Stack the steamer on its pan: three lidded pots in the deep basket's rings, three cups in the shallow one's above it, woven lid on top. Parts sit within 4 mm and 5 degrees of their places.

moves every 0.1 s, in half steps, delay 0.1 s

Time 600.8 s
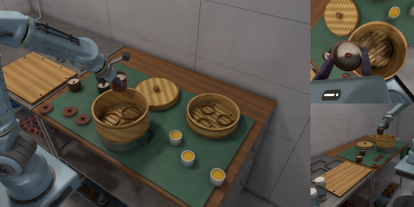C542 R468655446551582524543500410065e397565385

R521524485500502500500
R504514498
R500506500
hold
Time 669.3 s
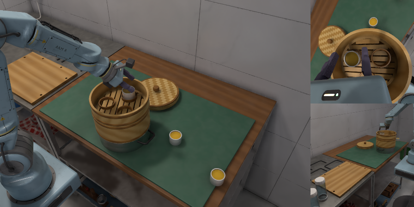C542 R478653437567574502504500400063e399566388

R582510425499520495500
R578524428499518495500e558512493
R579532426499518495500
R575536429499520495500
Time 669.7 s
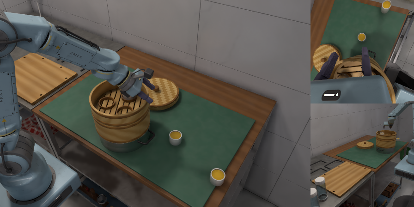C542 R495654421569572492489499401063e408567387

R575540433499520495500
R575544433499518495500
R574548430498518496500
R572550431499520497500
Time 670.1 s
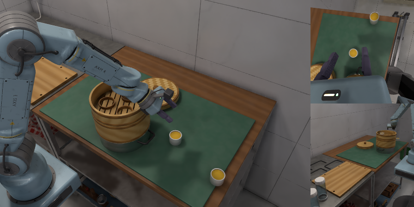C542 R512663405570569481475498403063e424572387

R571550435500520496500
R568552436499518495500e575546487
R568556436499518495500
R567560438499518495500
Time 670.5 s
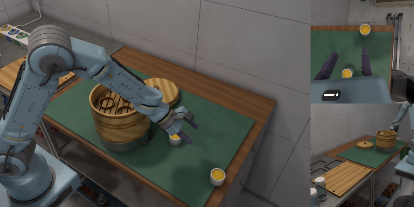C542 R527674390568567470461499408063e440581385

R565562441499518495500
R558566446499518495500
R552566452499518495500
R535552469499512497500
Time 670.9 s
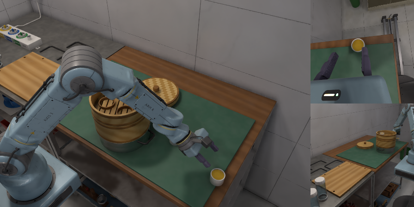C542 R541688377565565460448499414063e456594383

R515536486499506497500
R505518496499504497500
R502508501500502500500
hold
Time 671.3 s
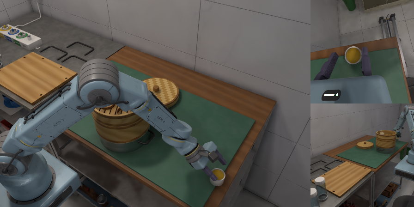C542 R546697372564563455442500418063e463602383

hold
R500500500
hold
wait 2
R500516500e509510493
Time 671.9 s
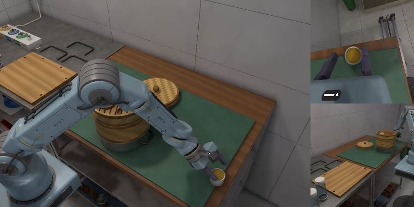C542 R546697372563563455442500418063e463602383

R502532501
R503538502
R504532505
R502524504
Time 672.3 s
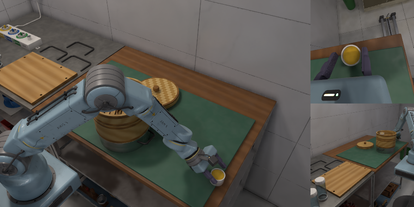C542 R547703373563563455442500418063e466605383

R502516504
hold
hold
R500500500500500500476
